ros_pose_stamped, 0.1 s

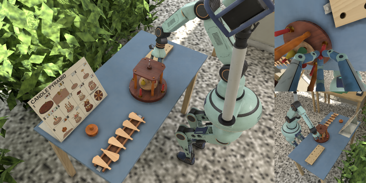R 422 30 100, -4 30 -95, -79 -59 -15, 9, tips 0 -10 146, 11 7 146, -12 7 146. Base. Camera -79 1065 1186, 34 -55 -76, -84 -54 1
pose: {position: {x: 0.4218, y: 0.0296, z: 0.0997}, orientation: {x: -0.888, y: 0.433, z: 0.086, w: 0.127}}
gripper: {position: 0.0089}
thumb: {thumb_x: 0.0000, thumb_y: -0.0102, thumb_z: 0.1461}
index: {index_x: 0.0115, index_y: 0.0074, index_z: 0.1459}
middle: {middle_x: -0.0117, middle_y: 0.0069, middle_z: 0.1459}
base: {forward: 0.0000, left: 0.0000, turn_left: 0.000}

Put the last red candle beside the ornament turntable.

pose: {position: {x: 0.4219, y: 0.0297, z: 0.0930}, orientation: {x: -0.888, y: 0.433, z: 0.086, w: 0.128}}
gripper: {position: 0.0000}
thumb: {thumb_x: 0.0000, thumb_y: 0.0021, thumb_z: 0.1393}
index: {index_x: -0.0044, index_y: -0.0009, index_z: 0.1368}
middle: {middle_x: 0.0031, middle_y: -0.0020, middle_z: 0.1371}
